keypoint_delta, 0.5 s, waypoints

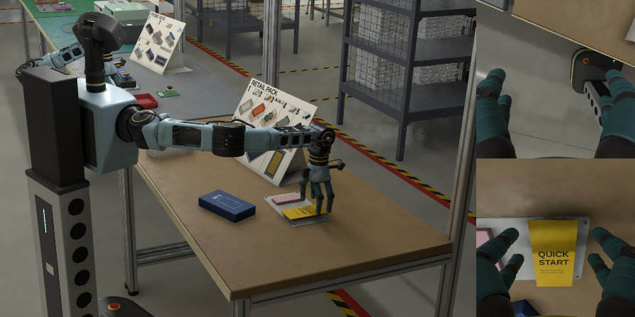R 252 917 1897, -1 100 -1, 38 0 -92, 84, tips 19 -50 131, 19 50 132, -19 50 131, -19 -50 131. L -497 764 2521, 0 100 0, 68 0 -73, 112, tips 19 66 131, 19 -66 131, -19 -66 131, -19 66 131. Base. Camera 962, 0 38 93, 100 -1 0

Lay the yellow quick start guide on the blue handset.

R500502502499501503502501495t500501500i500500500m500500500r500500500 L500500500 B500500500
